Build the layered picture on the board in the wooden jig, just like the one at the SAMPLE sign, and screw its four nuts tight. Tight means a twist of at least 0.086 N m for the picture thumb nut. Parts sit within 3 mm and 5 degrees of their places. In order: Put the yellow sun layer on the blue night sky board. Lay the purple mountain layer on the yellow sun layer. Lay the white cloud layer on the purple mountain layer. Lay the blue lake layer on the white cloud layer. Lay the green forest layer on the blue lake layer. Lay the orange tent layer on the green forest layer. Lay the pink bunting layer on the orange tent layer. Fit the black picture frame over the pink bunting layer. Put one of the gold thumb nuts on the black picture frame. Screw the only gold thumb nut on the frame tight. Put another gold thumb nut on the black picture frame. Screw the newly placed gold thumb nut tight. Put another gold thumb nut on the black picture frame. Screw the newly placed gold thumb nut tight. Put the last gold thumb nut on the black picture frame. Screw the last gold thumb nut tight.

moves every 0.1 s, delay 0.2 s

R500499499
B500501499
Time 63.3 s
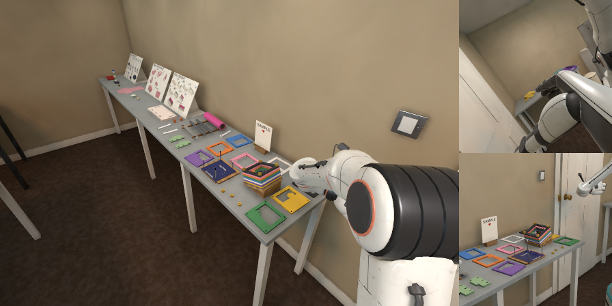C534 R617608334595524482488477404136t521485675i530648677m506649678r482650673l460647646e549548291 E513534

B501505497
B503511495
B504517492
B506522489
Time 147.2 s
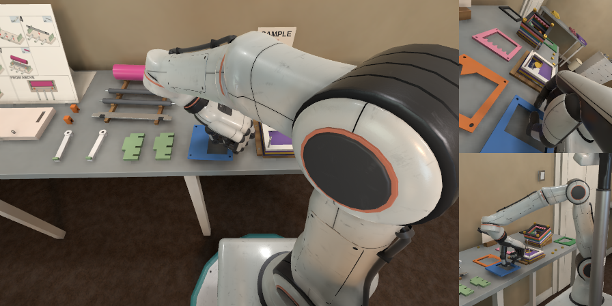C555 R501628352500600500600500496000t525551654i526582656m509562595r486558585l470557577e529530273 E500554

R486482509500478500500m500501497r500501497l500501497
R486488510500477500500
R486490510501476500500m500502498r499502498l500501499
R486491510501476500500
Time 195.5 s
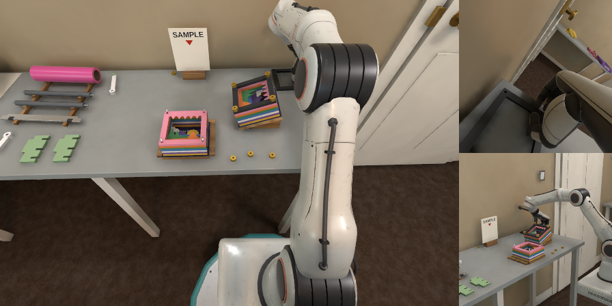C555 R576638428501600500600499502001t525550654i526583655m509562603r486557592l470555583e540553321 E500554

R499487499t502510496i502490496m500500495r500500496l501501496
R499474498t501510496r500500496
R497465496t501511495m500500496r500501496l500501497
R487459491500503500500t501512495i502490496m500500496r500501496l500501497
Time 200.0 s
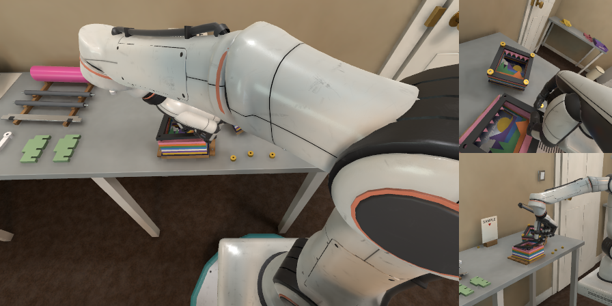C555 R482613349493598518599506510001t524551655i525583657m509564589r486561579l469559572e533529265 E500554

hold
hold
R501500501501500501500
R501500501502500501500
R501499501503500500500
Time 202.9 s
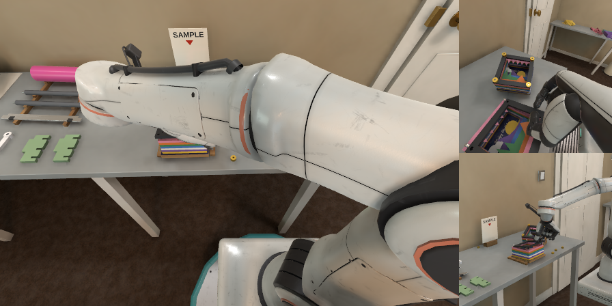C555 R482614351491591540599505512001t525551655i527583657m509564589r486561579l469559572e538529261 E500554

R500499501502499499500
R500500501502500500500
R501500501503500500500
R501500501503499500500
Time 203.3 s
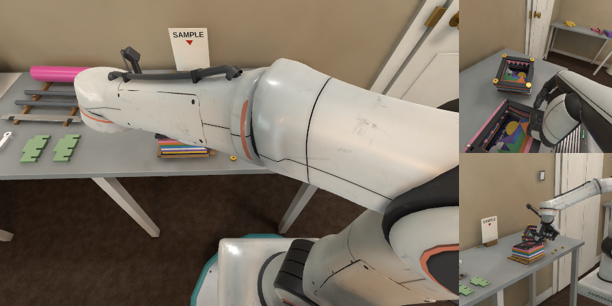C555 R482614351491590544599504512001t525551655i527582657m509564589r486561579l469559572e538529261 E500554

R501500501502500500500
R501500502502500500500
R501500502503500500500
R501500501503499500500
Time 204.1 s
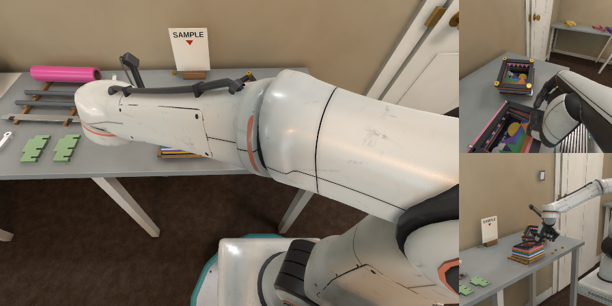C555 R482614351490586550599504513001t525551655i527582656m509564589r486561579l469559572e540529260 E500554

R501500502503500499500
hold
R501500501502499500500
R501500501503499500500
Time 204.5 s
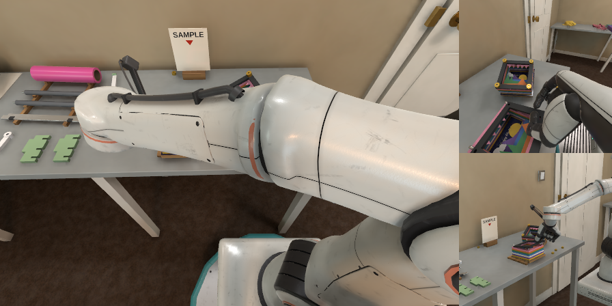C555 R482614351491584553599503512001t524551655i527582656m509564589r486561579l469559572e540529260 E500554

R501500501503500500500
R500500502503500500500
R501500502503500499500
R501500501503500499500
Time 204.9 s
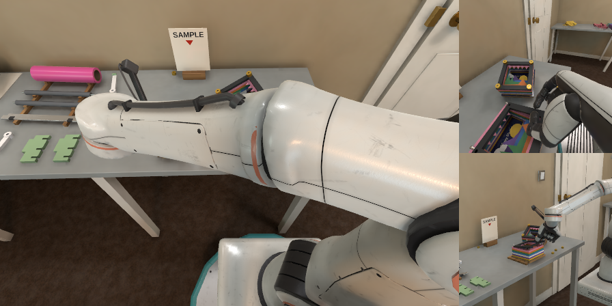C555 R482614351490582556599504513001t524551655i527582656m509564589r486561579l469559572e541529259 E500554

R501501501
hold
hold
R501500502502500500500
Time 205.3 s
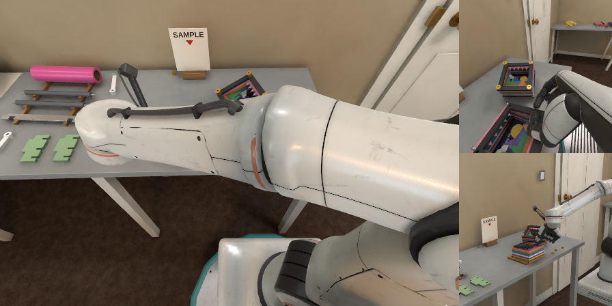C555 R482614351490580559599503513001t524551655i527582656m509564589r486561579l469559572e541529259 E500554

R501500502503500500500
R501500502503500499500
R501500502503500499500
R501501502503500499500
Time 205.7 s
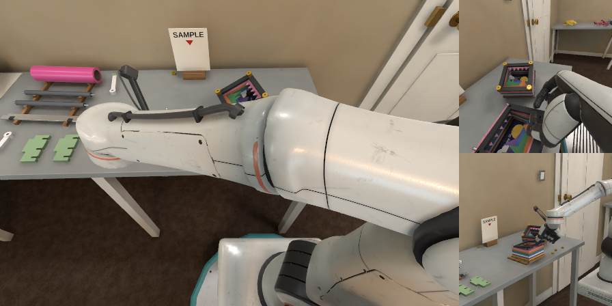C555 R482613351490578561599503513001t524551655i527582656m509564589r486561579l469559572e541529259 E500554

R501501502503499499500
R501501502503499499500
R501500502503500499500
R501500502503500499500
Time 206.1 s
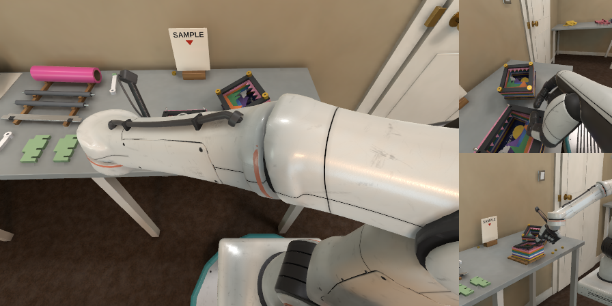C555 R482614351489576564599503514001t524551655i527582656m509564589r486561579l469559572e542529259 E500554

R501501502503500499500
hold
R501501503503500499500t502511495i501489494
R501500501503500500500t501507498i500495500
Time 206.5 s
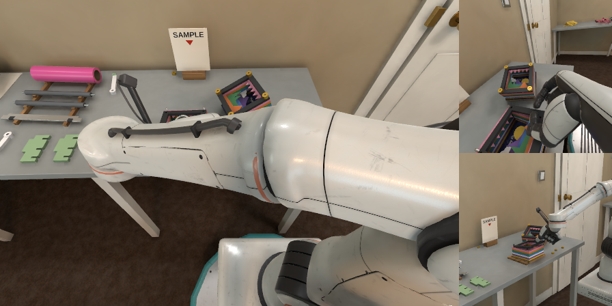C555 R482614352489574567599502513000t525557652i528574652m509564589r486561579l469559572e542529259 E500554

R501500499503500500500t499497503i498504505m500498517r500496514l501496513
Rt499500503i499501504
R501500500501500500500t500502501i500499502r500498511
Rt501503499i501497499m500500502r500500502l501500501
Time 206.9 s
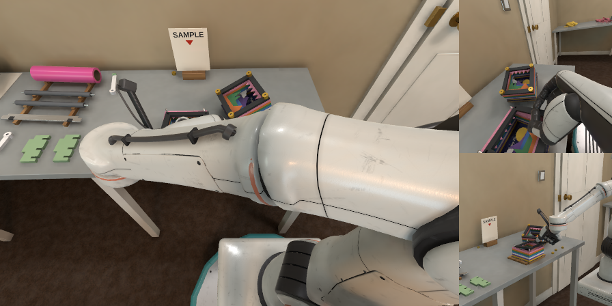C555 R482614352490571570599501514000t524556654i526577656m509561602r486557591l470555582e541529259 E500554

Rt501508496i501492496m500500496r500500496l501501497
R501496500499500500500t500504498i500496498l502501496
R501491501496500500500t500501500i500499500m500500495r500500496l501501496
R501488503491501499500m500500495r500500496l500500496
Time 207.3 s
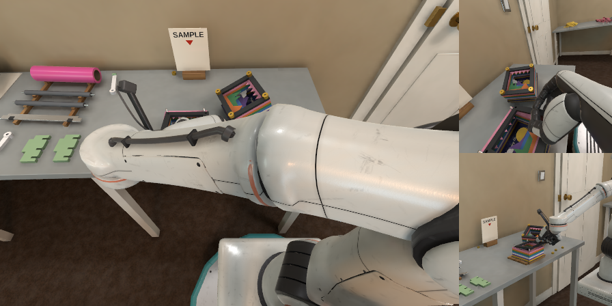C555 R482613352490571569599501514000t524558654i527575656m509562601r486557590l471556581e541529259 E500554

R502489505485502498500r500501496l500501497
R502492507482503497500t500500499i500500499r500501498l500500499
R502494507481503497500t500495500i499506500m500500503r500500503l500500502
R502496507480503498500t500489500i499512500r500500503l500500504
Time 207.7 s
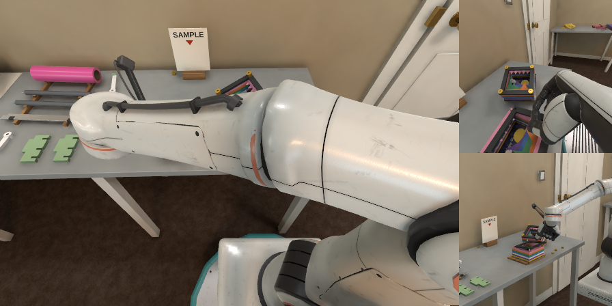C555 R483609353494586551599501510000t524557654i526576656m509562597r486558586l470557578e539529260 E500554

R502498507480502498500t500488500i498512500r500500503l500500504
R502500507481502498500t500492500i499508500m499500503r500500503
R502502507481502498500m499500503l500500502
R502503508480502499500m500500503r499500503l500500502
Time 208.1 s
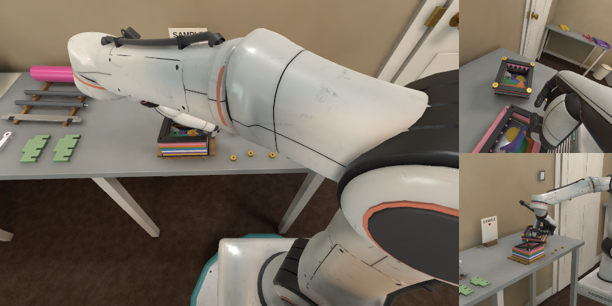C555 R483609354498597526600501506009t524545654i525588656m509562601r486557590l469556582e531529267 E500554

R502503508480503499500m500500503r499500503
R503503507481502499500r500500502l501499501
R503504506483501499500m500500502l501499501
R502503504488501499500
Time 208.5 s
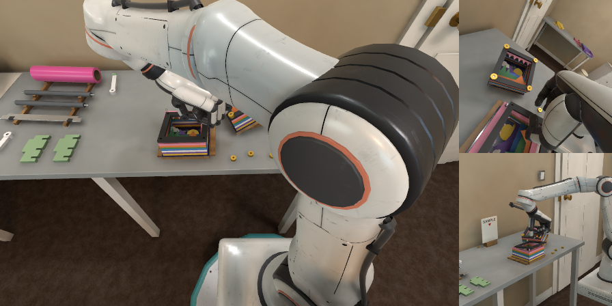C555 R484611356499600495600501503010t524544654i525590657m509562605r486557593l469556584e522532279 E500554

R501501501495501499500
hold
hold
hold
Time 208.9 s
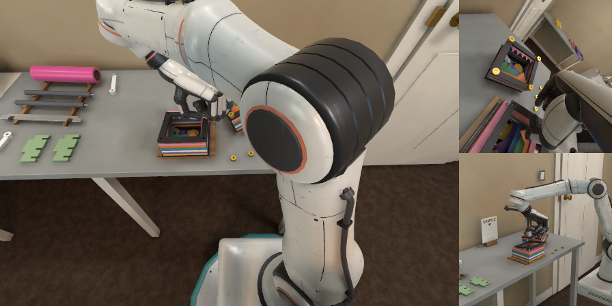C555 R484612356500599484600500501010t524544654i525590657m509561605r486557594l470555585e518535284 E500554

R500505499500500501500
R500511497t500501500
R501511497
R500508498
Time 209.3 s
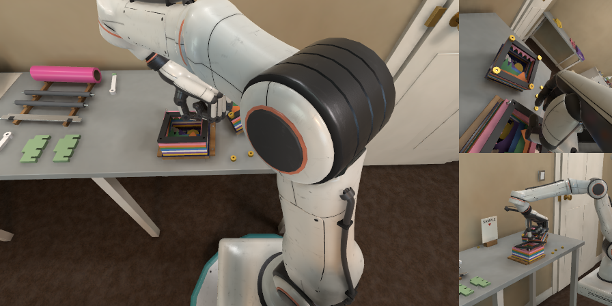C555 R484615355500599483600500501010t524545654i525590657m509561605r486557594l470555585e518535284 E500554

R500507498
R501506498
R501503499
hold
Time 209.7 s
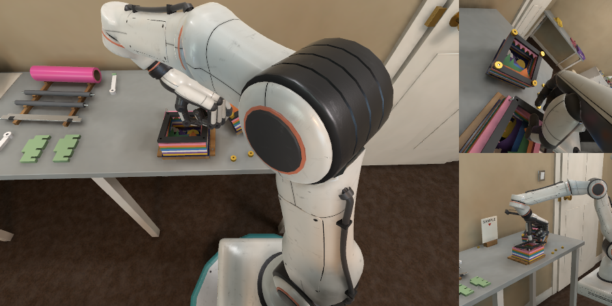C555 R484618355500599484600500501009t524545654i525590657m509561605r486557594l470555585e518535284 E500554

hold
Rt500502500i500498500
Rt500504500i500496500
Ri500496500
Rt500503500i501495500
Rt500502500i501495500
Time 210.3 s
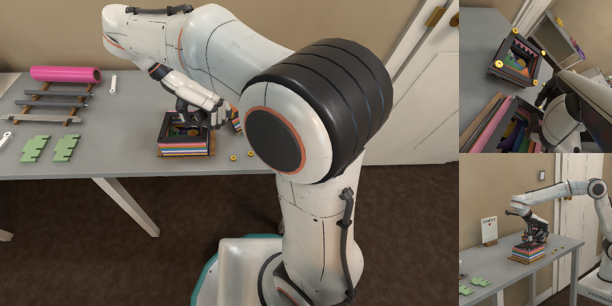C555 R484618355500599484600500501005t524548655i525587657m509561605r486557594l470555585e518535284 E500554

Rt500502500i501495500
Rt500500499i500499499
Rt501504497i501495496m500500497r500500497l500501497
Rt501509495i501491494m500499495r500500496l501500496
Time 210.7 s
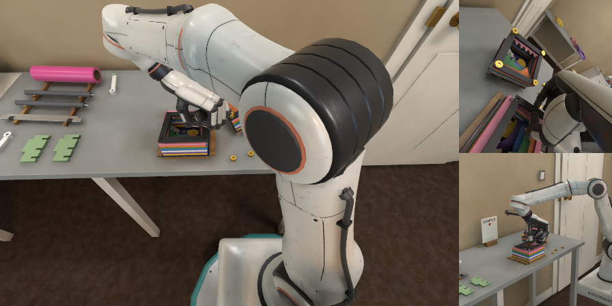C555 R484618355500599484600500501002t524549655i526583657m509562605r486557594l470555585e518535284 E500554

Rt501510496i501490495r500500496l501501496
R501499499t501510496i502490496m500500495r500500496l501501496
R501495498m500500495r500500496
R501491497501499500500t501510496i502490496m500500496r500501496l500501497
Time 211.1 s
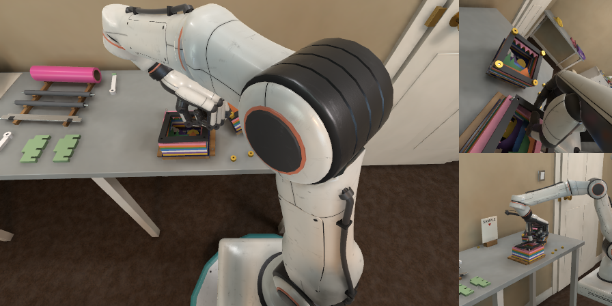C555 R484618355500599484600501501000t525550653i526582655m509561601r486557589l470556580e518535284 E500554

R500489496506499500500m500500496r500501496l500501497
R499489495510499500500t501511496m500500496r499501496l500501497
R499489494512499500500m500500496r499501496l500501497
R499490495512499500500m500501497l500501497
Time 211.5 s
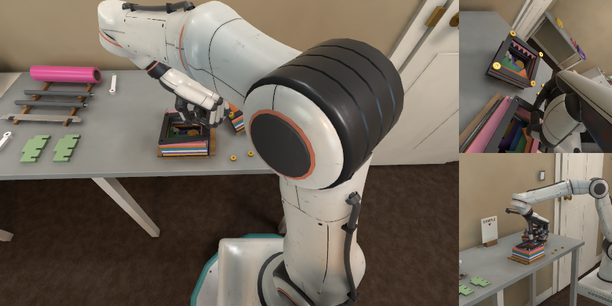C555 R483614354500600492600500502000t524550654i526581656m509561594r486558584l470558576e520533280 E500554

R499494497507500501500m500501497r500502498
hold
Rm500502498r500502498
R501499499
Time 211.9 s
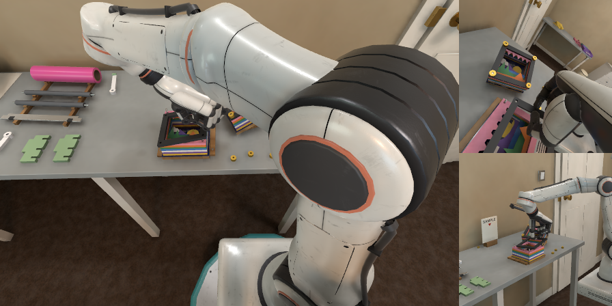C555 R483612354499600503600501503000t524551654i526582656m509562590r486559581l469559573e524531275 E500554

R501499499
R501501502497500499500
R500504504493500499500
R499506505491500500500
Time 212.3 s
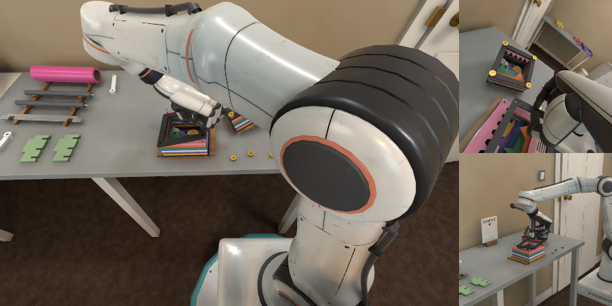C555 R483612354500600501600500502000t524551654i526582656m509564589r486561579l469559572e523532276 E500554

R499507504491500500500
R500508503494500500500
R501508501496500499500
R501507500
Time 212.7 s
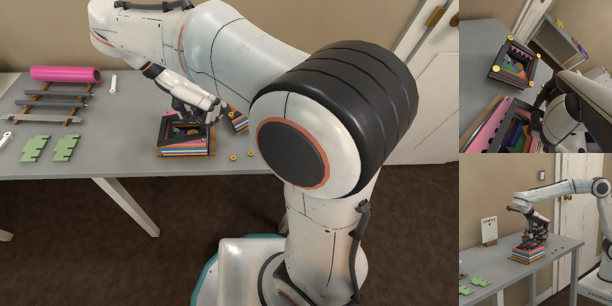C555 R482614355500599489600500502000t524552654i526582657m509564589r486561579l469559572e519534282 E500554

R500506500499500500500
hold
R501500500t503509496i502488493
hold
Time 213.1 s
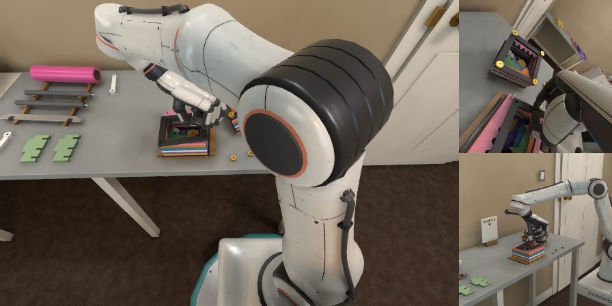C555 R482617355500599486600500502000t523552653i526583657m509564589r486561579l469559572e518535284 E500554

hold
hold
Rt503511496i502486492m500500501r499501500
Rt505518492i504480488
Ri505480487
Rt505520491i505478486
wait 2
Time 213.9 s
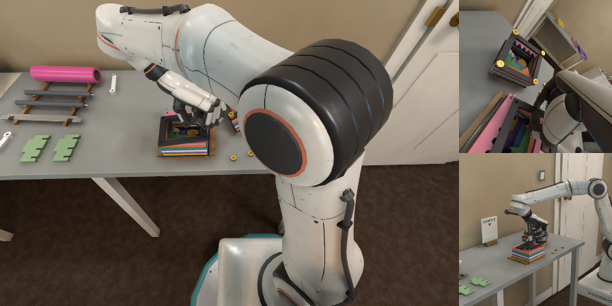C555 R482617355499599486600501502000t523552653i525582657m509564590r485561580l469559573e518535283 E500554

R500500497t504517493i504481488m500500499
R499499494t504515494i503482490
R498499493t504513495i503483490
R498499494t504512495i504484491
Rt504512496i503485492
R501500498t503511496
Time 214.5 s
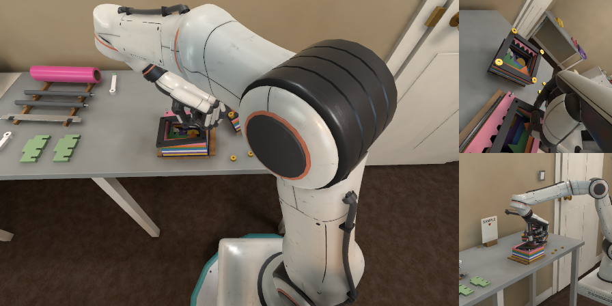C555 R481617353499599486600501502000t524552653i525582657m509564589r485561580l469559573e518534282 E500554

hold
Ri502486491
Rt502508497i502489494
Rt501503499i501496498
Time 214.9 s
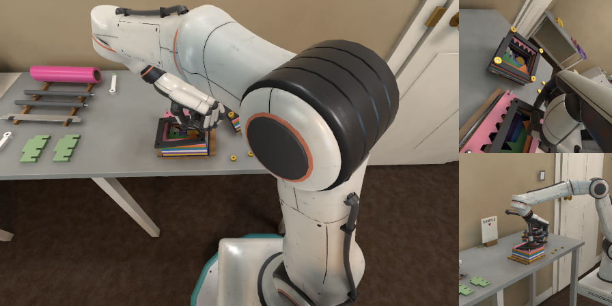C555 R481617353500599486600501502000t524551653i525582658m509564589r485561580l469559573e518534282 E500554

Rt500499500i500501500
Rt500499500
Rt500498500i500502500
Rt500497500i500502500
Rt500494500i499506499m500499503r500499502l500499502
Ri499505499m500499508r500500505l500500504
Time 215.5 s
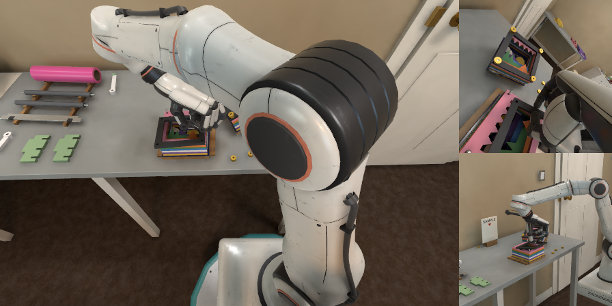C555 R481617352500599486600500502004t524549653i525585658m509564589r485561580l469559573e518534282 E500554

Rt501498501i500502499m500497510r500499506l500498504
Rm500499510r500499504l502496505
R501498500m500500508r501496506l501497505
R501492500r500498507l501500503
